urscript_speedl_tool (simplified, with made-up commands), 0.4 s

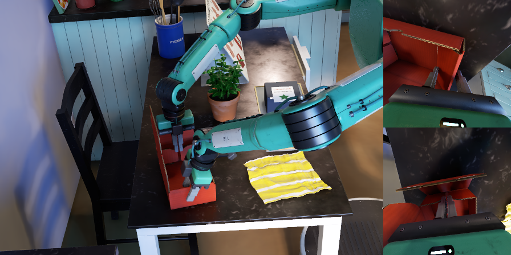R -121 981 1349, 1 100 1, 98 -1 20, 3. L -87 994 1151, -35 93 15, 19 22 -96, 43. Base. Camera 1043, -4 56 83, 100 8 0

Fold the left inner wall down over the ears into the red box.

right: speedl(in_tool([0.000, 0.000, 0.000, 0.00, 0.00, 0.00]), a=5)
right: rq_move(235)
left: speedl(in_tool([-0.036, 0.018, 0.029, -0.37, -0.59, 0.18]), a=5)
left: rq_move(194)
set_base([0.000, 0.000, 0.000])
